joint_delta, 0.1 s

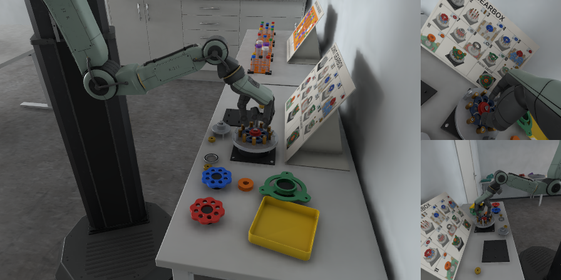R joints -73 7 104 -6 -75 8, 242 517 104, 0 0 -100, 44 90 0, 22, tips 20 27 148, 20 85 150, 8 53 89, -14 49 80. Torso joints 730. Base. Camera 1046 167 603, -81 20 -54, 25 97 -2

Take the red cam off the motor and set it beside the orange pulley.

R500495482499525503499t500500500i500499500m500500500r500500500 B500500500
